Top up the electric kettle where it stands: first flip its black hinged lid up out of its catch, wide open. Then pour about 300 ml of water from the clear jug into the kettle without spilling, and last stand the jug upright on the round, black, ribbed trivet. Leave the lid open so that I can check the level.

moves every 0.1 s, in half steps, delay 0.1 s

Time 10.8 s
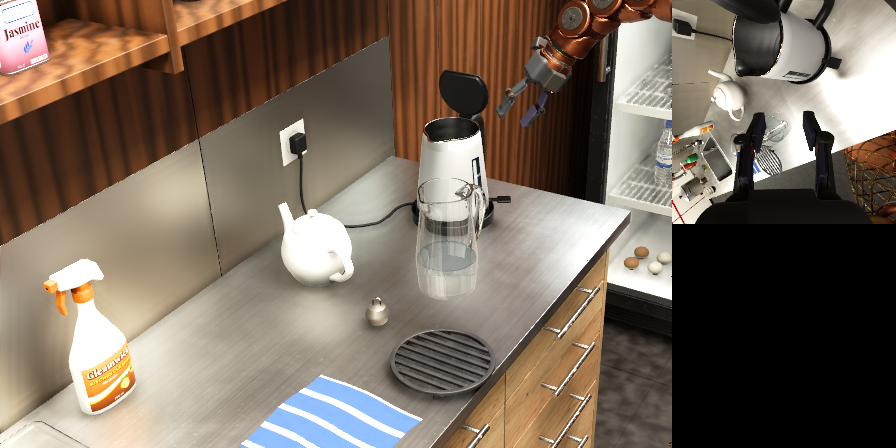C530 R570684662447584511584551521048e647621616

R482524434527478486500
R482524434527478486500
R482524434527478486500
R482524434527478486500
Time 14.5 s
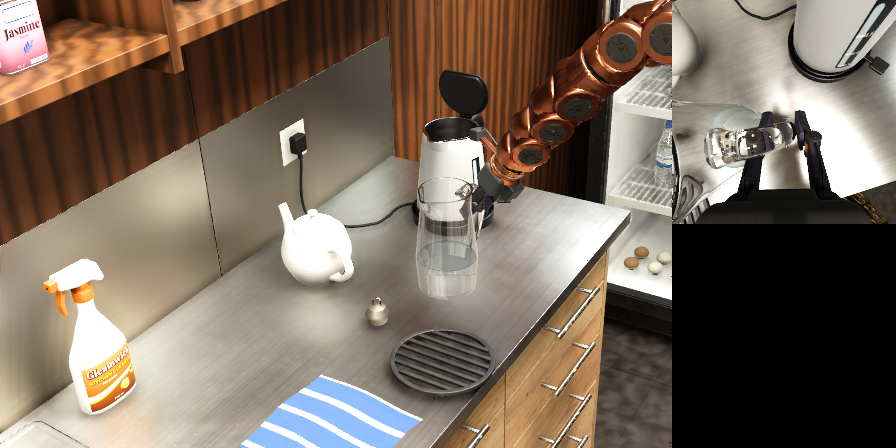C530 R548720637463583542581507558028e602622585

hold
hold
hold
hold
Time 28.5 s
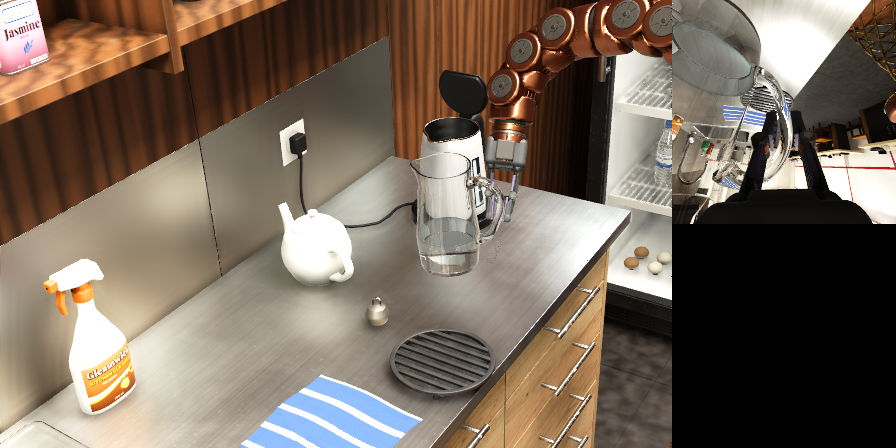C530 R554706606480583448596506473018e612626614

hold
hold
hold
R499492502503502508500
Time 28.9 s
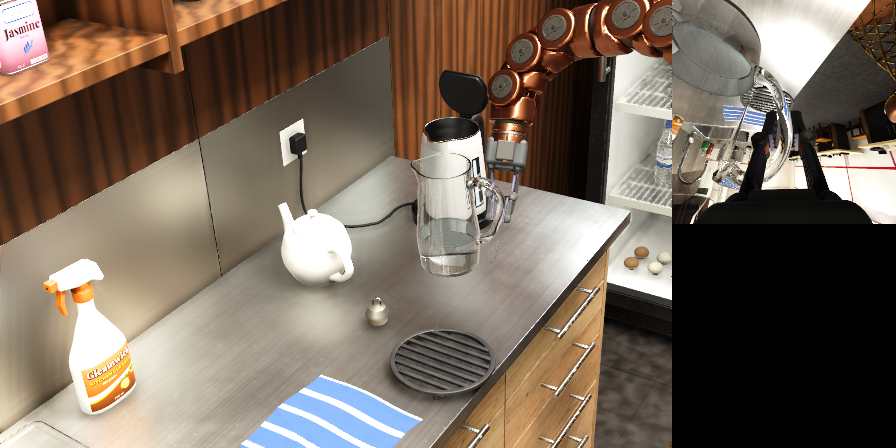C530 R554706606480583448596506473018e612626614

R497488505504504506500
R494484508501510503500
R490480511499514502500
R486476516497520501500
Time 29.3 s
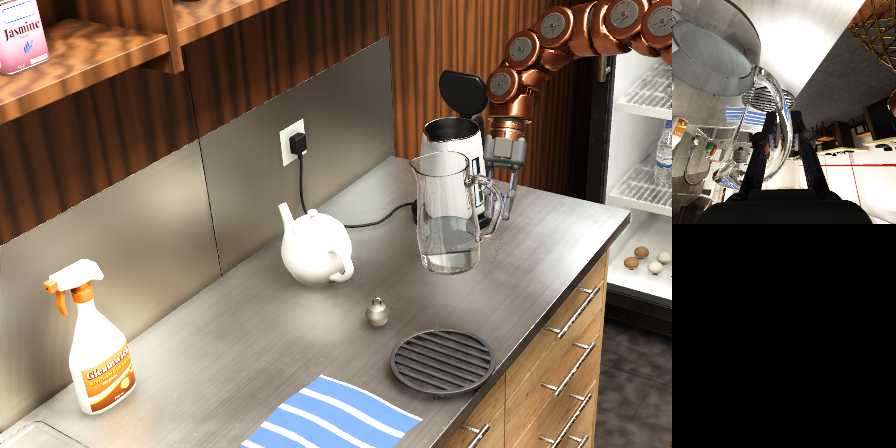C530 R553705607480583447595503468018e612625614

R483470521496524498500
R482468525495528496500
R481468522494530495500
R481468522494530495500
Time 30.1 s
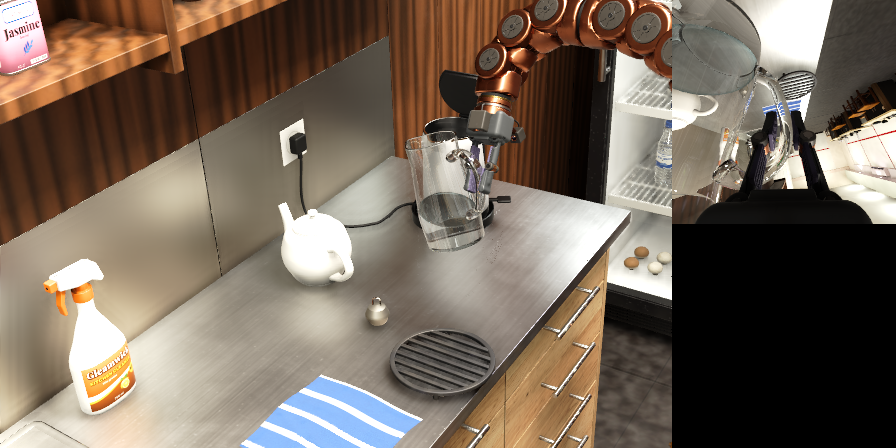C530 R545695615472578444574480435018e608626617

R481466522490532498500
R480466524488530497500
R480466524488530497500
R478468523490530498500
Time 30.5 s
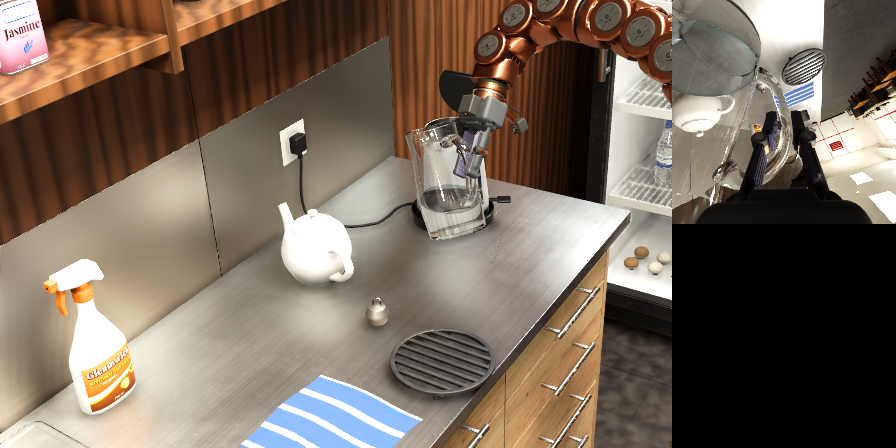C530 R541689620463574443556468423018e608627619

R479470521487530498500
R479468526487530498500
R479468526487530500500
R479468526487530500500
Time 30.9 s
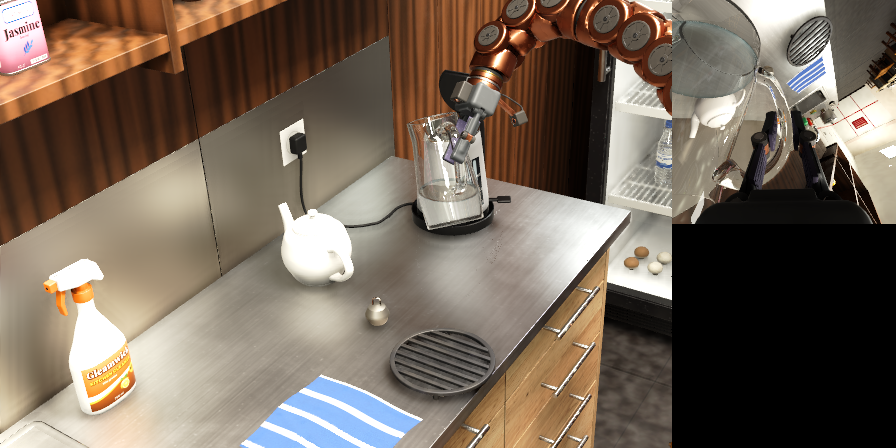C530 R536683625453568444536457418018e608629621

R479470526487530500500
R478468527486530502500
R478466527486530502500
R479468530484530501500
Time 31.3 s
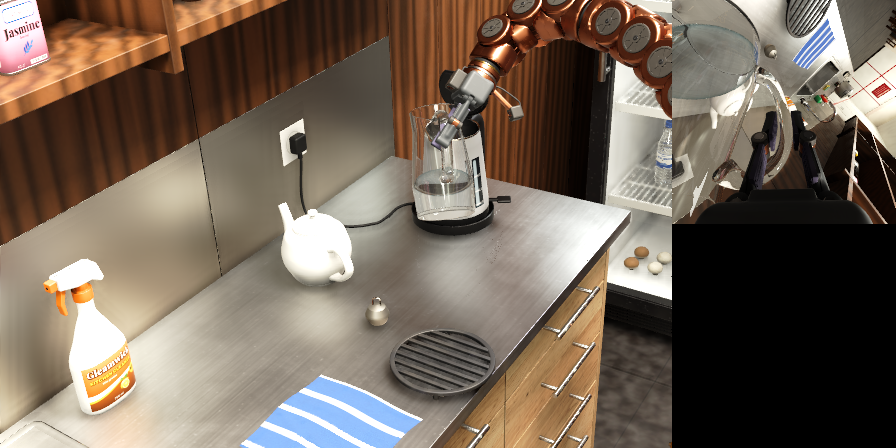C530 R531678631440560447516444419018e610632624

R478468532485530504500
R477470534485532504500
R477468534485530504500
R479470534485530504500
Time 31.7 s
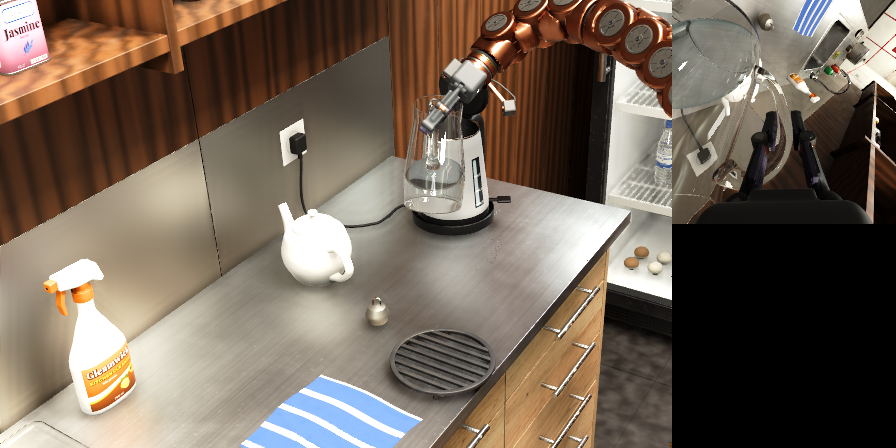C530 R526673637429552453502435424018e612633625

R479472539486530507500
R480472537486528507500
R481476535487526505500
R484480530489522504500
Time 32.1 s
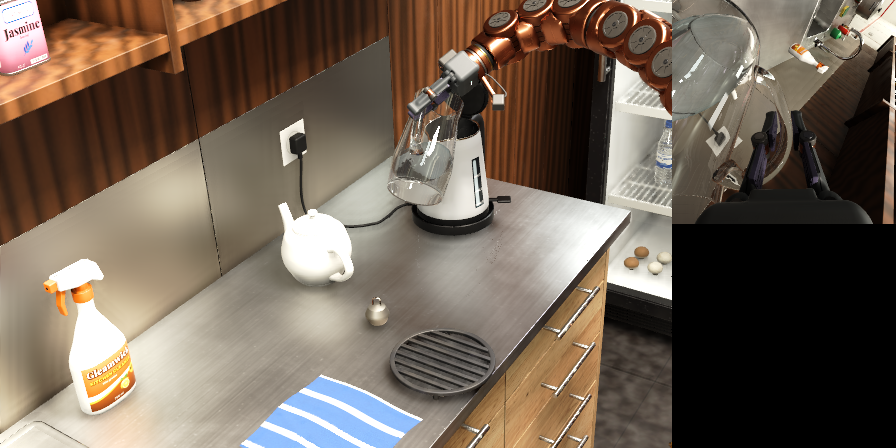C530 R521669645418543463491426434018e613634625

R488484521490516502500
R491488515495512502500
R496490509496508503500
hold
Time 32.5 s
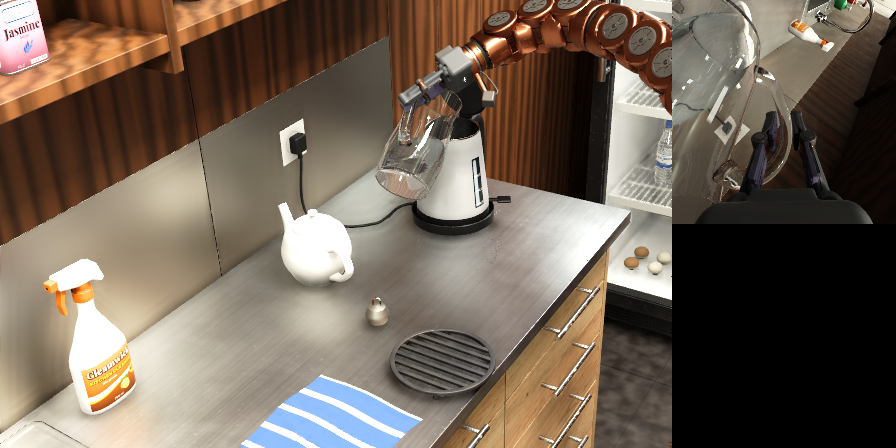C530 R518667650413539471485422439018e613635625

hold
R503496499499500497500
hold
hold
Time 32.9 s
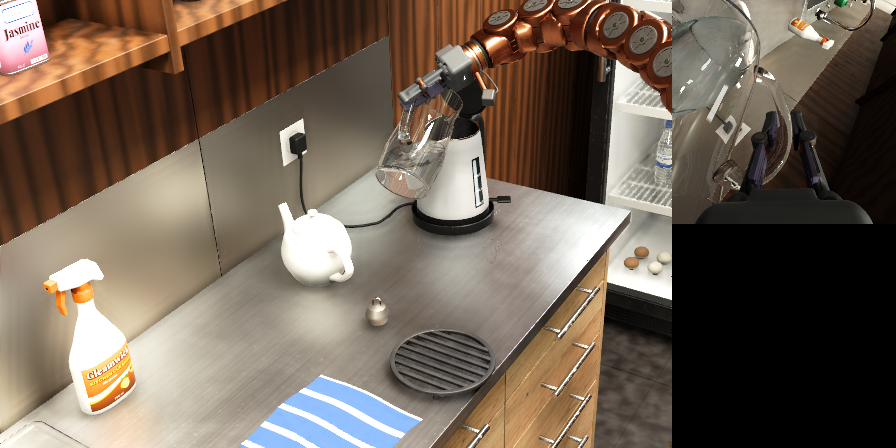C530 R518666650413540471483421441018e613635625

R501494498500498500500
R501494498499498497500
hold
hold
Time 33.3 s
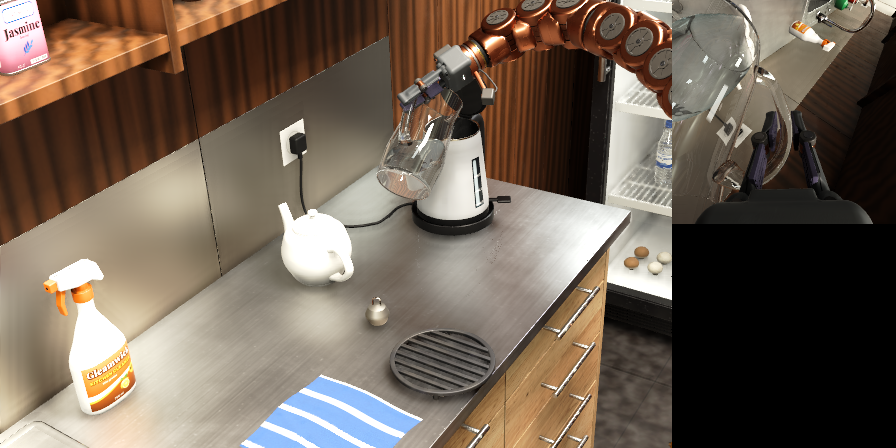C530 R518667650414540470484421441018e612635625

hold
hold
R504494500498500499500
hold
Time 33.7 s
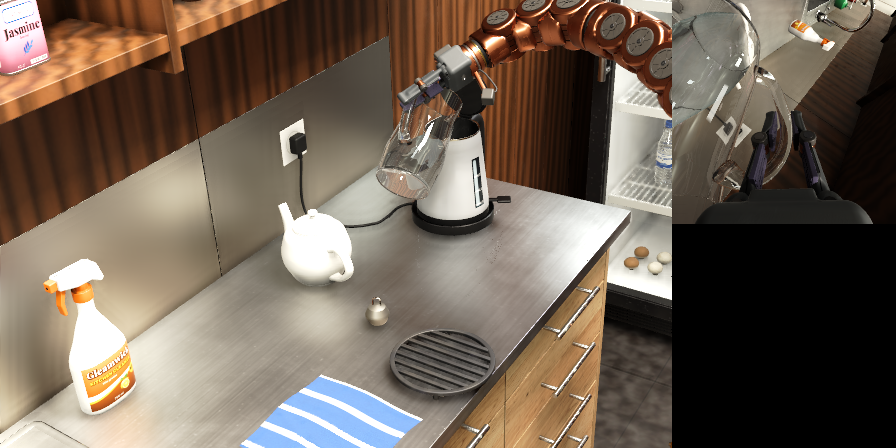C530 R518667650414541470483421441018e612635625

hold
hold
R501492498501500498500
hold
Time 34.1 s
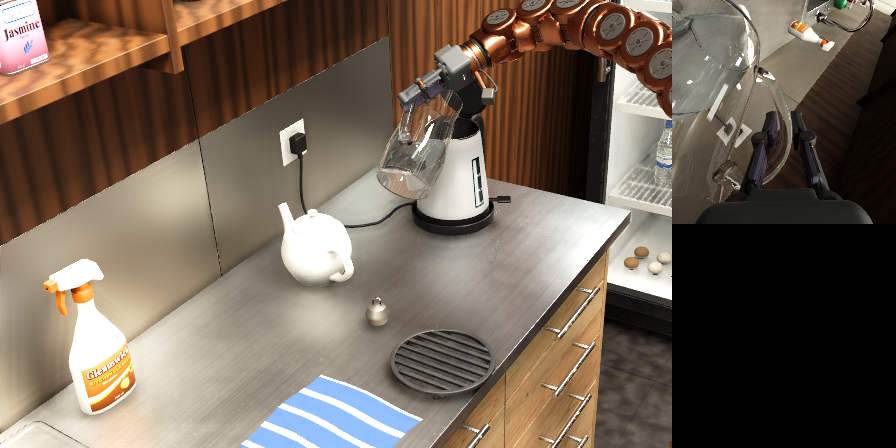C530 R518667650414541470483421442018e612635625

hold
hold
hold
hold
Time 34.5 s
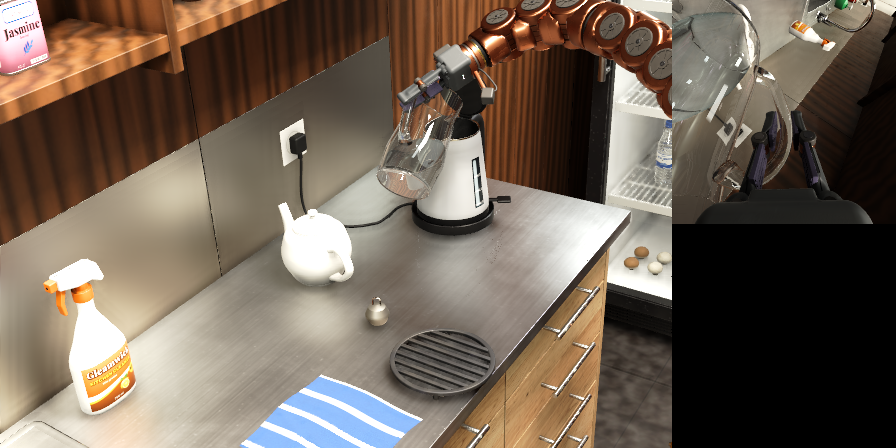C530 R518667650414541470483421441018e612635625

hold
R506490505496502505500
R511484510490502506500
R511482514488502507500
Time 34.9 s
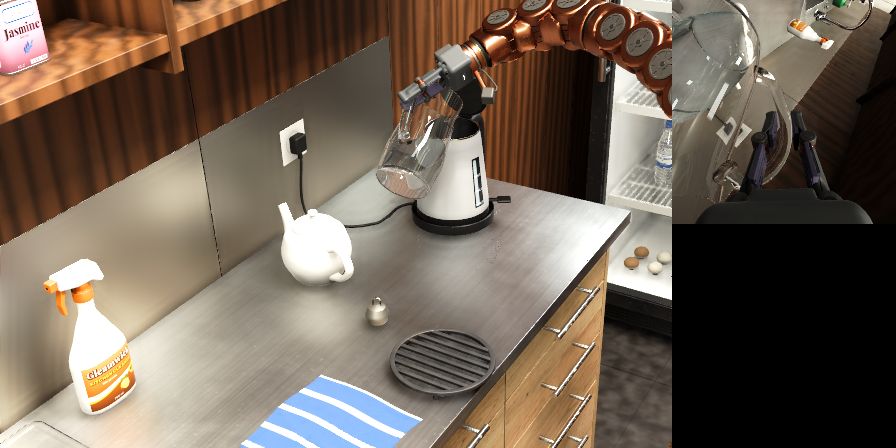C530 R518666650413539470484419443018e612635625

R508482515489502508500
R508484515490502511500
R510484511489502508500
R510484511488502507500
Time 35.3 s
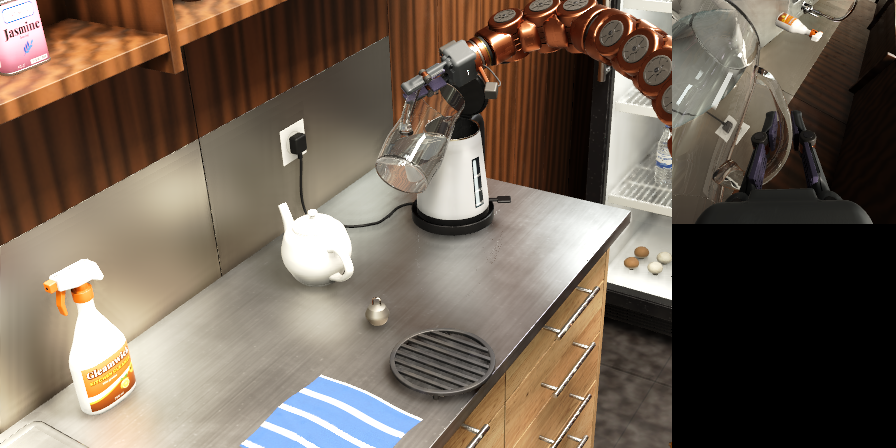C530 R520663654411531467488414450018e613639628

R511484514488500507500
R510484516489500508500
R507484512491502509500
R507484508490502506500
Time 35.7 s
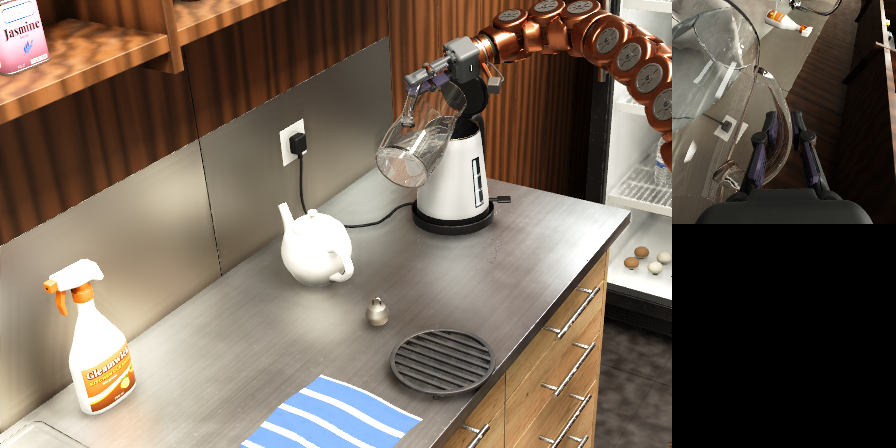C530 R522661657409525466492410457018e613643630

R508484506491500505500
R507486508490500506500
R505488509491500509500
R506488507493500506500
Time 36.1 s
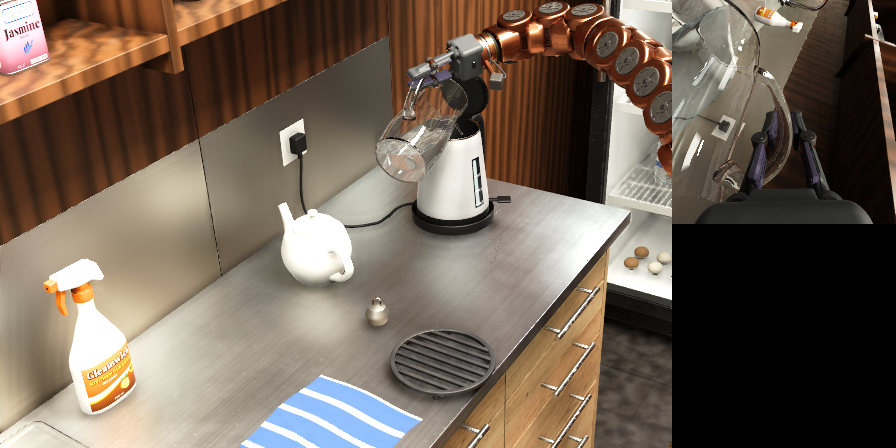C530 R523659658409519464495407463018e614645632

R507488508493500506500
R508486506490500506500
R506488507491500505500
R506486505493502506500
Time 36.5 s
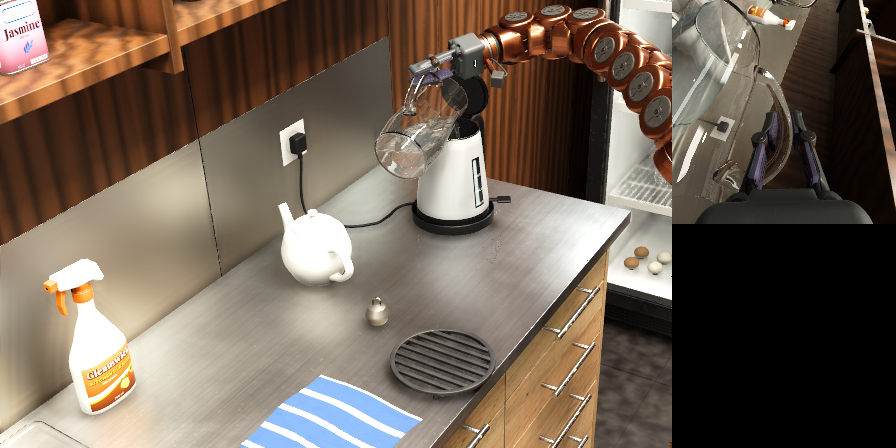C530 R524658660408515463498405467018e614648633

R506486505493502506500
R506488505493500506500
R506490505492498503500
R504492506493500506500
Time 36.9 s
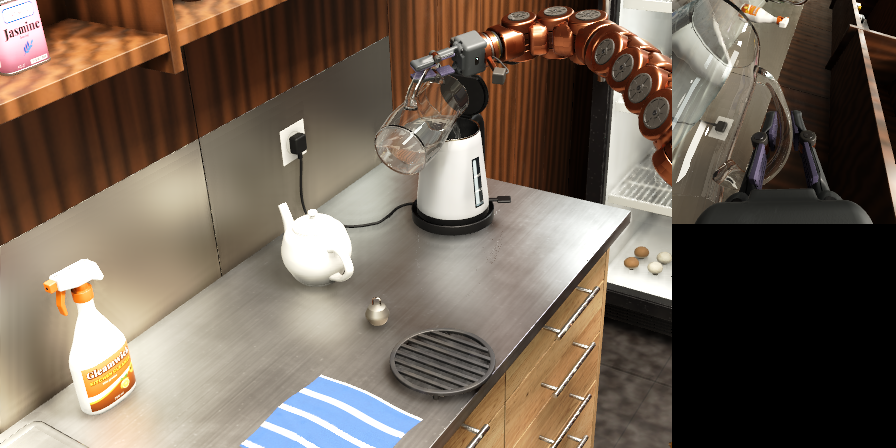C530 R525657661408511463500404471018e614649634

R504490506493502506500
R504492506494500504500
R506492505494500504500
R506494505494500504500
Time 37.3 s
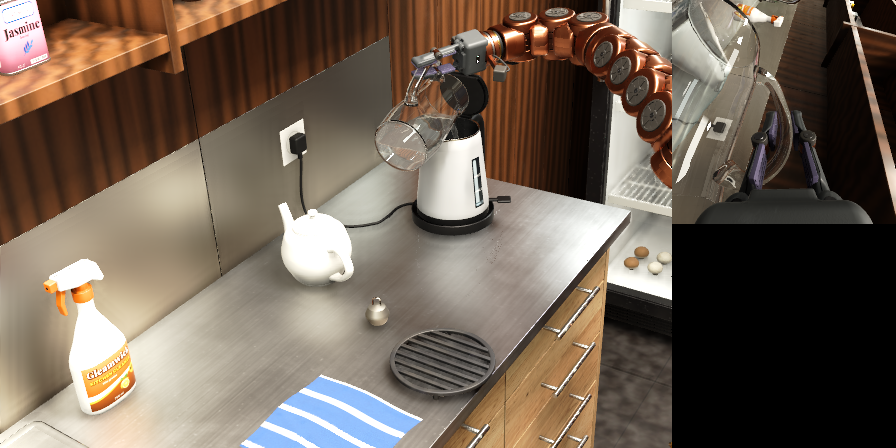C530 R525656663408509462502403474018e614650636

R504490502494500504500
R502492501496500503500
hold
hold
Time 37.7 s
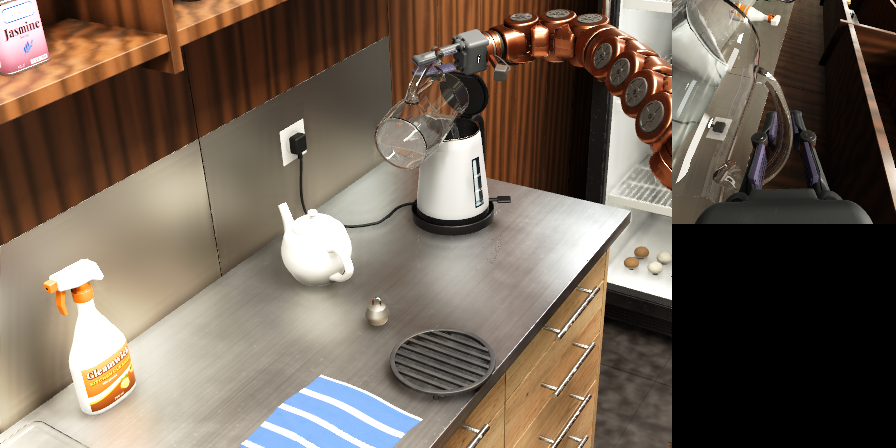C530 R526655663407506463503403476018e615651637

hold
hold
hold
hold
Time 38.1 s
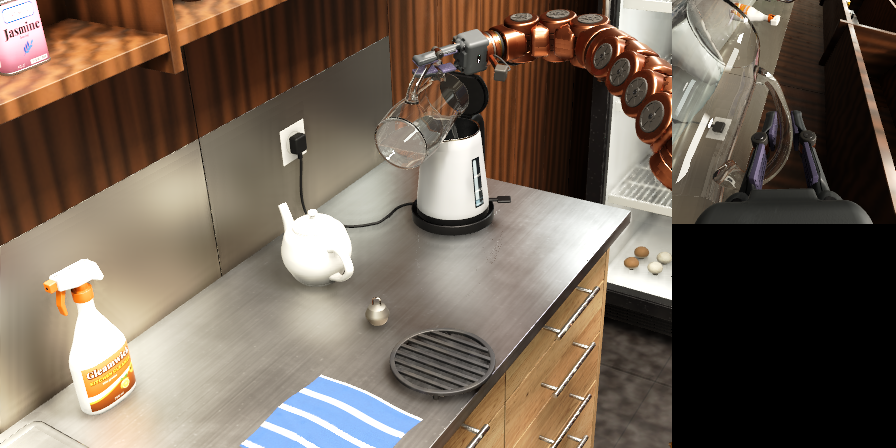C530 R526655663408506462503403476018e615651637

R501496498
R499500493503500499500
R493506486507500494500
R487510476513500491500
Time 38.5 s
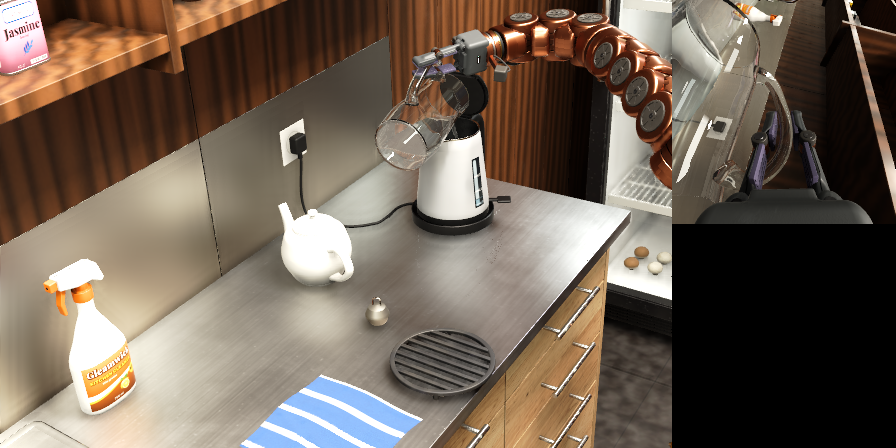C530 R526656663408509463502404473018e615651636

R483518470519500489500
R481522465522500486500e498460472
R482522463523500484500
R484524464524498482500
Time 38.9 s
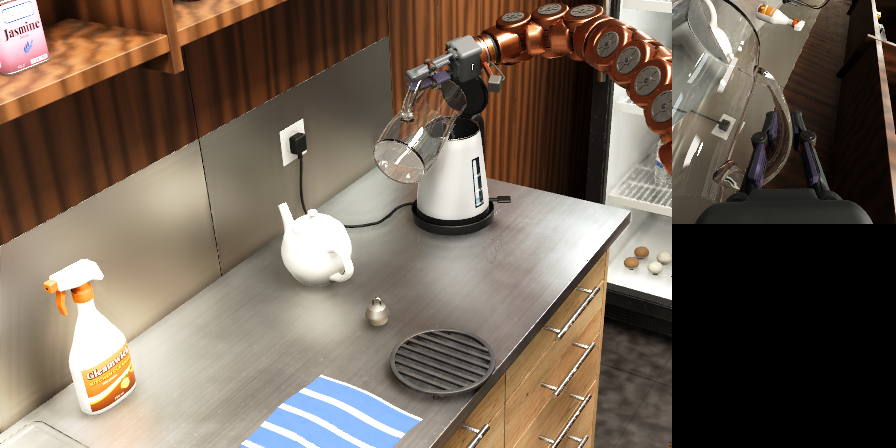C530 R522661657408522467493409458018e614645631

R486518469521498483500
R493512481511498490500
R499502493
hold
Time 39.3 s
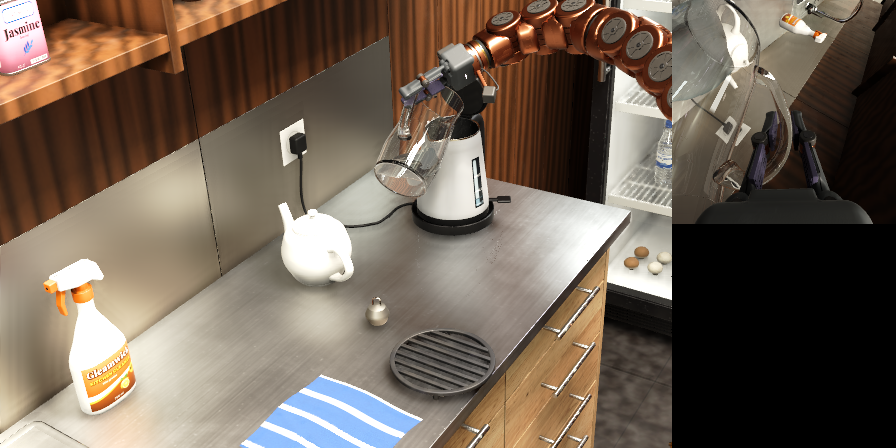C530 R519665652412535469486416447018e613638626

R503494499502500501500
hold
hold
hold
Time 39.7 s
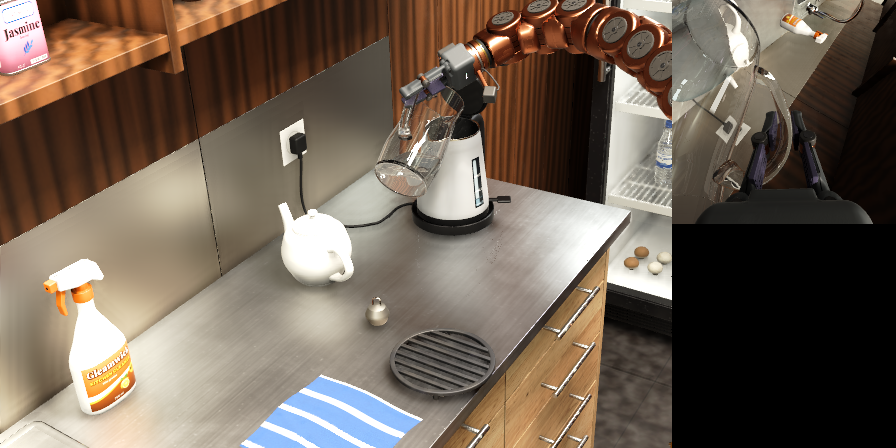C530 R519665651411535469486417447018e614637626

hold
hold
hold
R502498492503500499500
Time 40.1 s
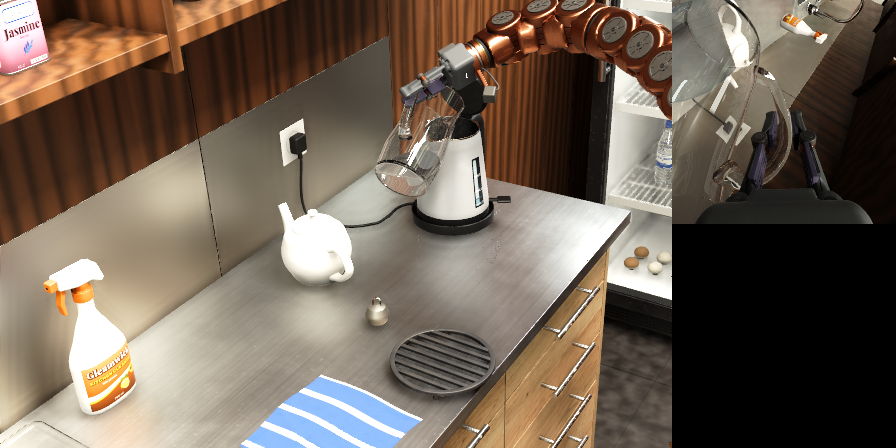C530 R519665652412535469486417447018e614637626

R501502483504500497500
R503506466507500494500
R504514449509500491500
R506520432514500489500e531466466
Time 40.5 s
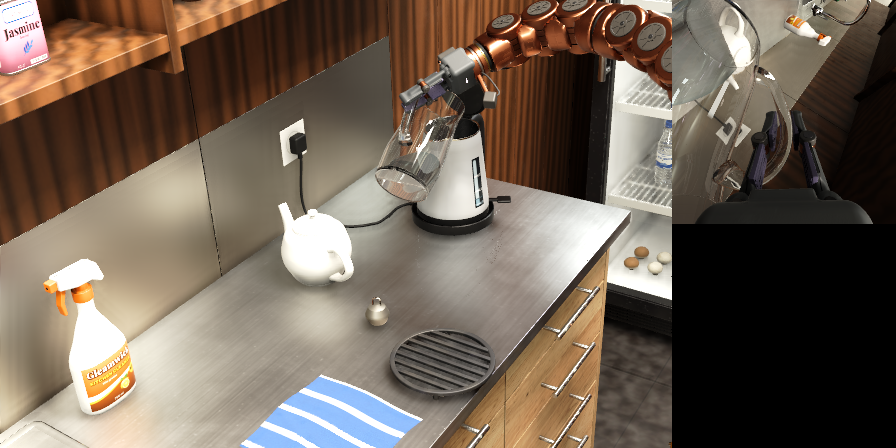C530 R519667647412537472484419443018e616635624

R508524418517498484500e531474457
R503528404519498483500e527476457
R500528401518498484500e521474457
R496526396520498485500e503462451
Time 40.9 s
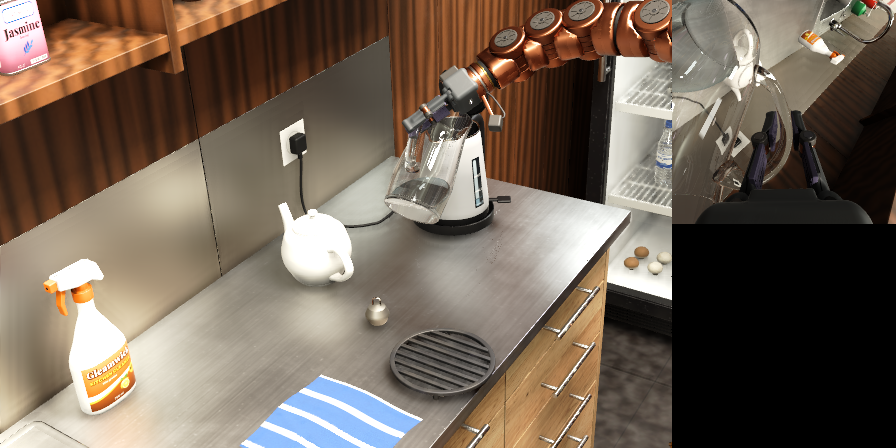C530 R518674627415549480476431431018e625628614

R498530397519498483500e488450441
R496530396519498483500
R496528396519498483500
R495528398519498483500
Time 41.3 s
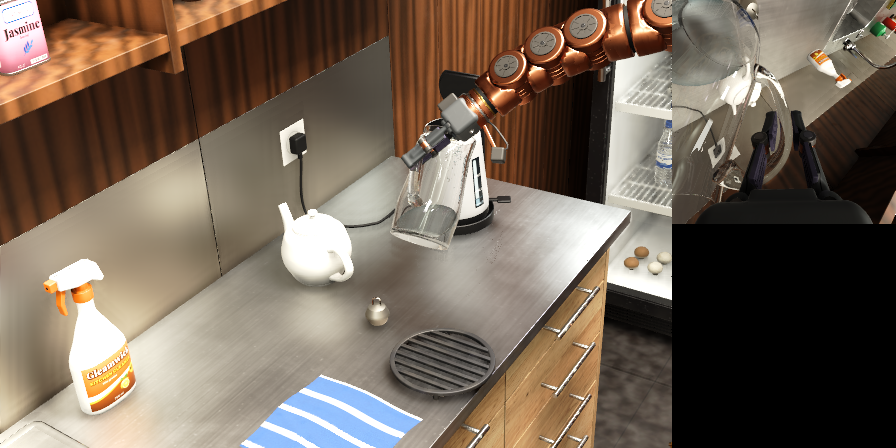C530 R517680605420559489470445422018e621619600

R492530399520500481500
R491530398519500483500
R491528396521500483500
R490526400521500483500
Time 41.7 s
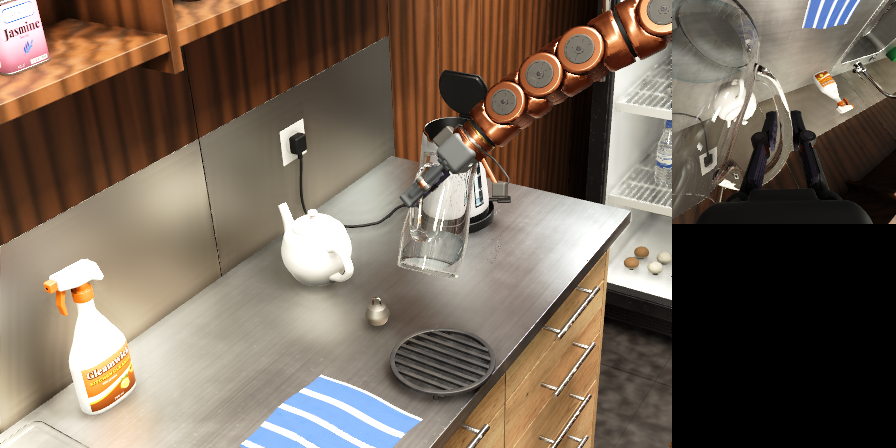C530 R514687584427568499464460416018e611611578

R489528397522500482500
R486524398522500486500
R486526398524500487500
R485528400523500484500
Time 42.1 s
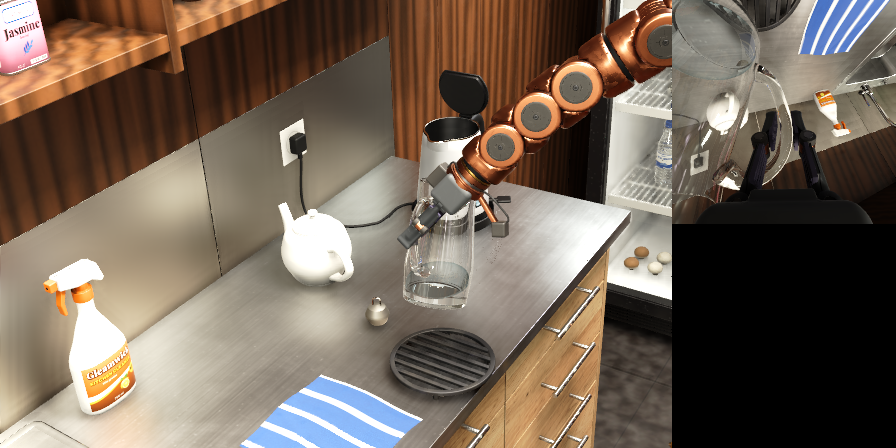C530 R512694565434574508461474412018e602610555

R484530402526498483500
R486534407526498483500
R487534414525500485500
R490532431522500486500
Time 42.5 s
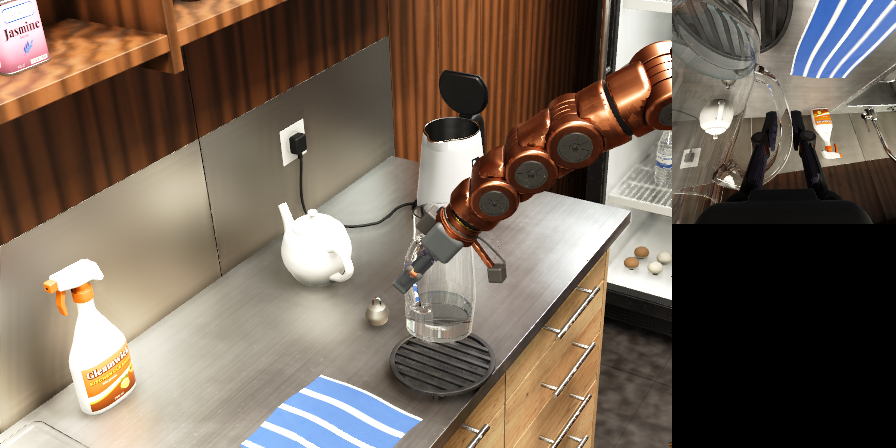C530 R509701545443579521458494409018e594617523

R494530451519498487500
R498524472516498490500
R501512485512498493500
R504504497
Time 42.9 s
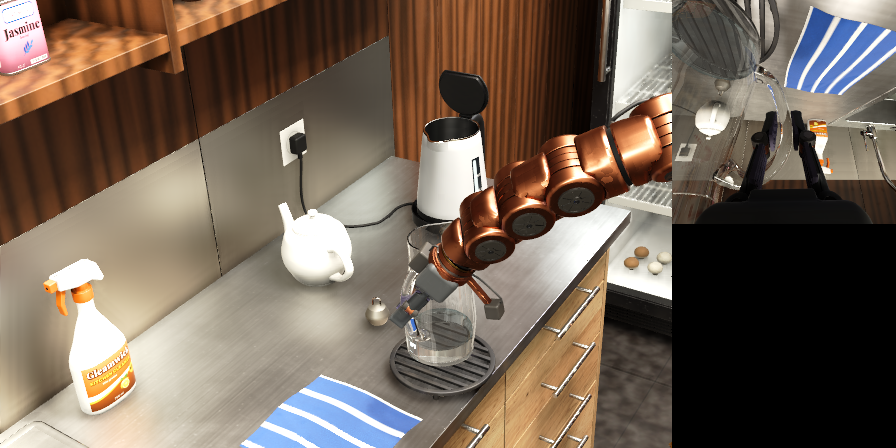C530 R507708535447580529458505409018e591627506

hold
hold
hold
hold
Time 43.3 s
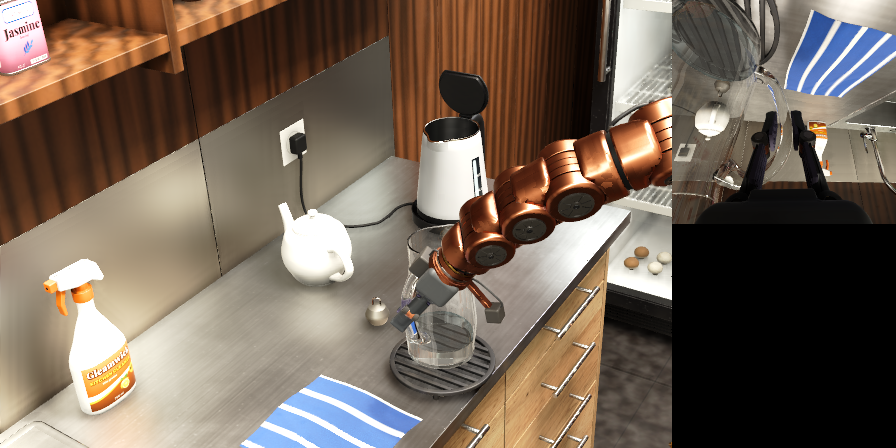C530 R507709535448580529458506409018e591628505

R502494501507500494500
R504494500507500494500
R502498501508500497500
R501506503
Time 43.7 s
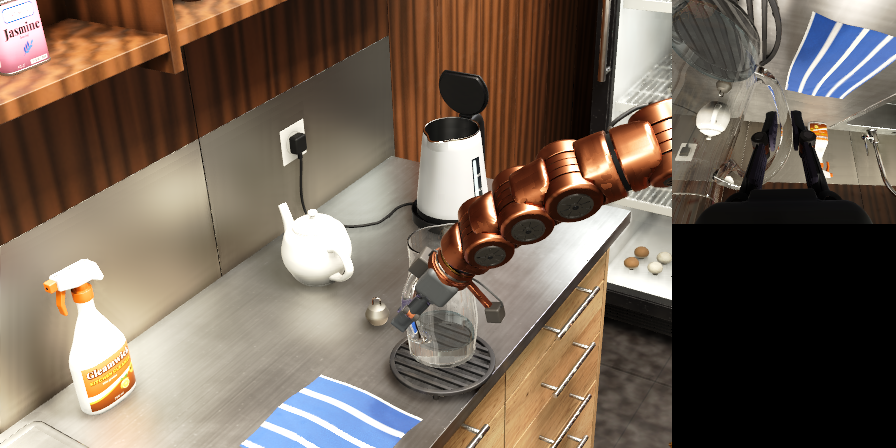C530 R507709535448580530458507409018e591629505

R502516501509500495500
R504522502509500495500
R504520502508500497500
R504516502
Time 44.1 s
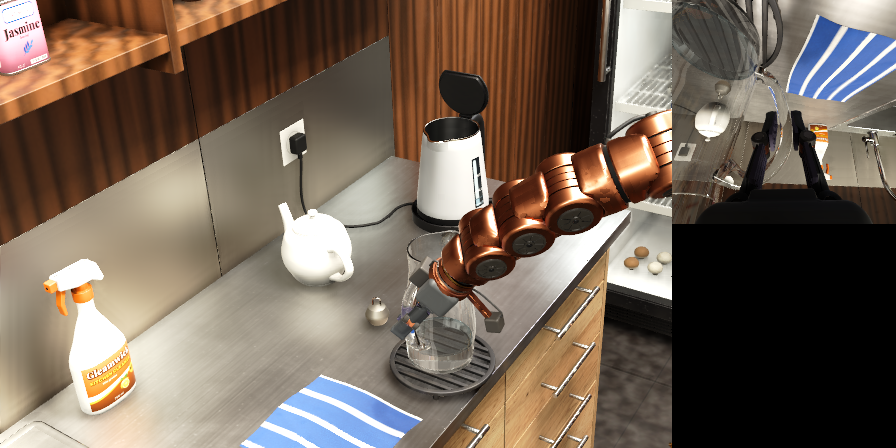C530 R507714536448579532458509409018e590633504

R501508498
R499504497504500497500
R502502501
hold
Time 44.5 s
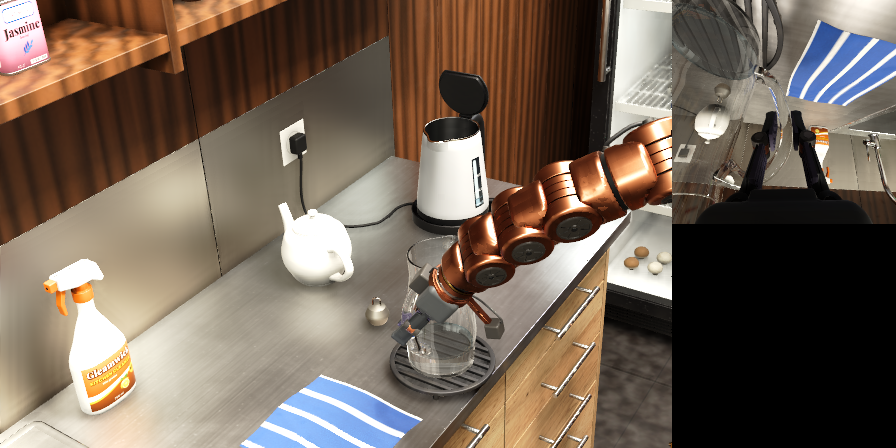C530 R507716535448579532459510410018e589634503

hold
R499508502500500500530
hold
hold
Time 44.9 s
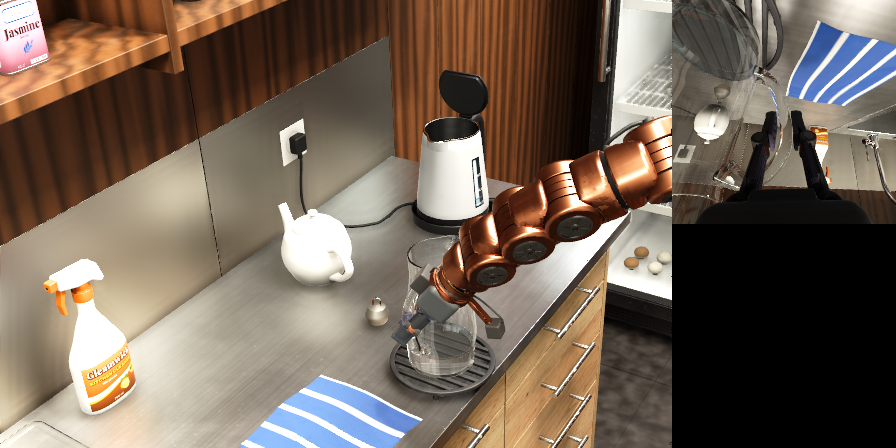C530 R507716535448579532459509409020e589634503

hold
hold
hold
hold
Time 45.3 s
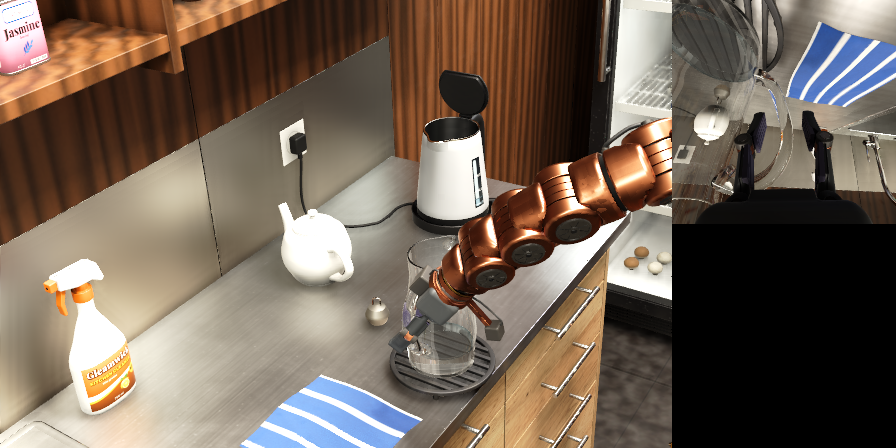C530 R507717536448579532459510409048e589634503

hold
R500500500499502502500
R500500500496506503500
R501502498493512506500
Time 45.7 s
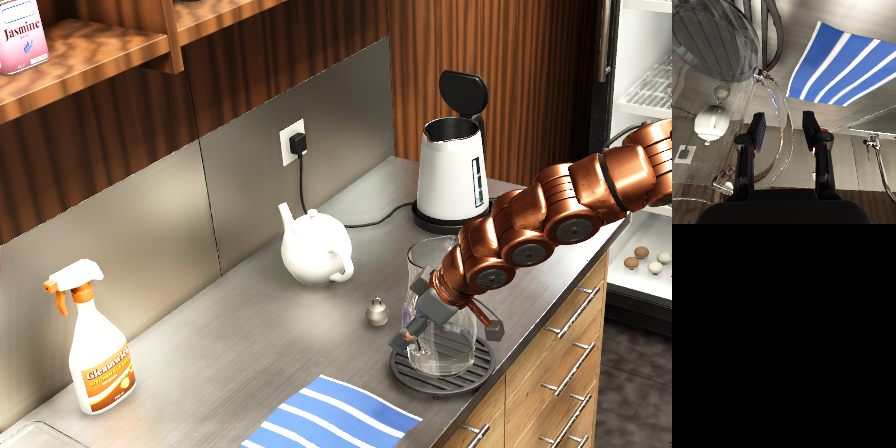C530 R507717535448579532457508410048e589635503

R501504498488522507500
R510494494485524508500
R524466482488522507500
R540438472491516505500
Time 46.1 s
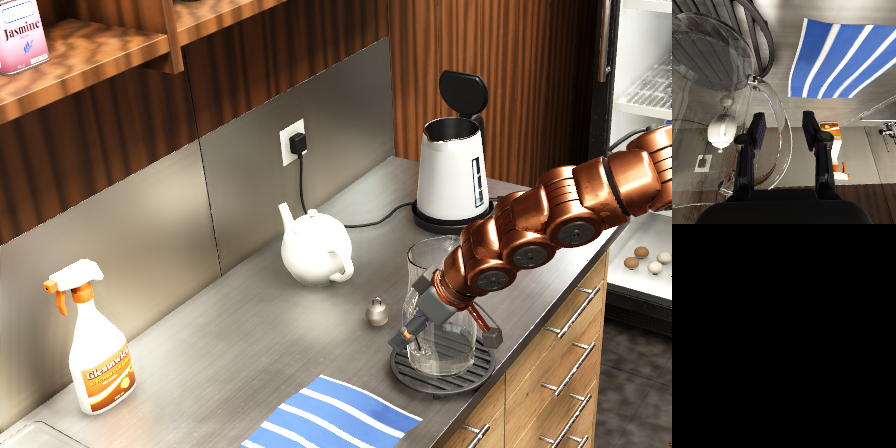C530 R508716534449579533445499416048e590635502

R546420460
R541416451500502500516
R530418441
R517430446
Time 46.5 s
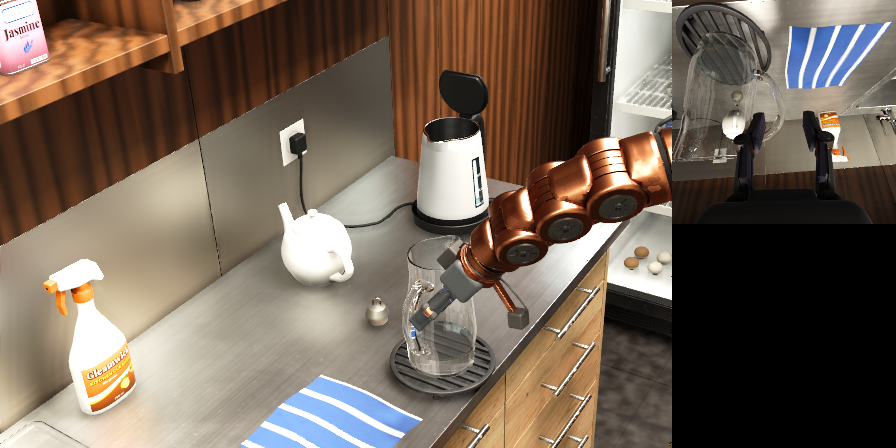C530 R517700525448579533441495419051e602628496

R509452462
R502472477
R502488490
R499496497
